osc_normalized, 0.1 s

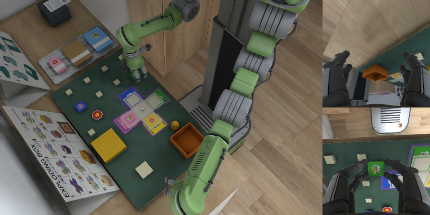R 350 -177 923, 0 0 -100, 2 100 0, 36, tips 18 -26 147, 18 26 146, -18 26 147, -18 -27 147. L 510 332 953, -29 -29 -91, 71 -71 0, 124, tips 18 70 147, 18 -70 147, -18 -70 147, -18 70 147. Base. Camera 727 509 2085, -27 -37 -89, -77 64 -3

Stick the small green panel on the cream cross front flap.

[0.008, 0.092, -0.001, -0.005, -0.001, 0.263, 0.66, 0.000, 0.000, 0.000, 0.000, 0.000, 0.000, 0.000, 0.000, 0.000, 0.000, 0.000, 0.000, 0.000, 0.000, 0.000, 0.000, 0.000, 0.000, -0.97, 0.000, 0.000, 0.000, 0.000, 0.000, 0.000, 0.000, 0.000, 0.000, 0.000, 0.000, 0.000, 0.000, 0.000, 0.000]
